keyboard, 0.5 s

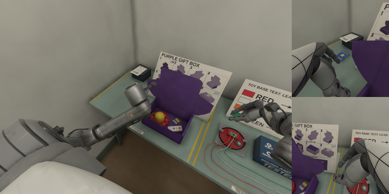R 349 421 310, -44 82 36, 63 0 78, 10, tips 15 32 135, 16 69 135, 7 47 80, -10 44 71. L -14 533 541, 38 87 32, 55 7 -83, 50, tips 11 -6 134, 16 -96 135, 7 -47 80, -11 -43 71. Base. Head 33 46. Camera 659, 0 72 70, 100 0 0

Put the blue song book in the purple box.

L> a60 f31 w91 q11 l6
